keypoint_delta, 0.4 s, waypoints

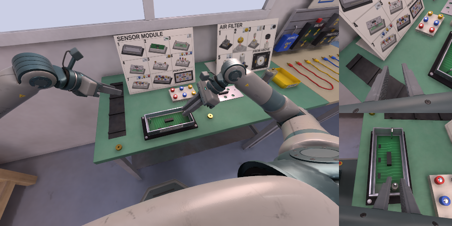R 76 469 362, -58 82 -6, -8 2 100, 21. L -245 383 412, 37 75 54, 83 0 -56, 34. Camera 1371, 0 80 60, 100 0 0

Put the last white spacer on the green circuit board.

R499501501500500500500499500 L500500500500499500500500500
